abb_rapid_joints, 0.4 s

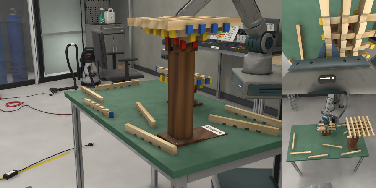R joints -41 30 -24 107 17 46 65, 512 187 951, 0 0 -100, -83 -55 0, 17. Torso joints 529. Base. Camera 537 1863 1293, 8 -96 -26, -100 -8 -1
MoveAbsJ [-41.1,30.4,-24.1,106.6,16.9,46.3,64.7], vmax, fine, tool0;
g_MoveTo 17.4;
Set_torso [528.9];
Set_base [0.0,0.0,0.0];

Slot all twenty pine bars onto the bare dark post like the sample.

MoveAbsJ [-40.8,31.2,-23.7,106.7,17.8,45.8,65.0], vmax, fine, tool0;
g_MoveTo 0.3;
